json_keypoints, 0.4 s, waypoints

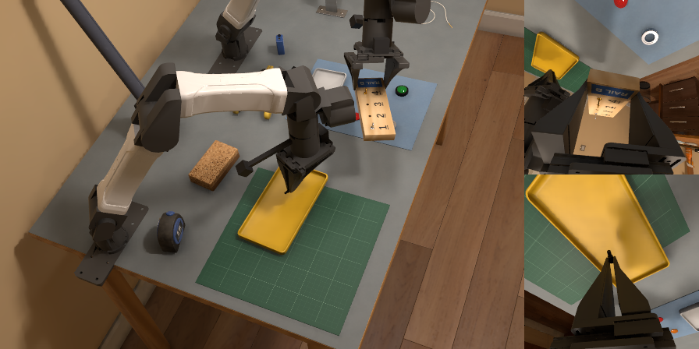R 385 -84 56, -1 -3 -100, -88 48 -1, 7. L 468 159 138, 11 -49 -87, 89 44 -14, 59. Camera 755 -713 1071, -34 50 -80, 90 41 -13
{"right": {"points": [385.4, -80.7, 175.9, 396.2, -90.6, 56.0, 373.0, -77.8, 55.8]}, "left": {"points": [455.1, 217.3, 241.7, 503.5, 176.4, 132.4, 433.1, 141.3, 143.2]}}

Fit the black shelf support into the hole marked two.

{"right": {"points": [378.2, -86.6, 221.7, 419.0, -55.0, 112.8, 401.1, -42.7, 111.9]}, "left": {"points": [455.1, 217.4, 241.7, 499.1, 174.3, 133.1, 437.5, 143.6, 142.5]}}
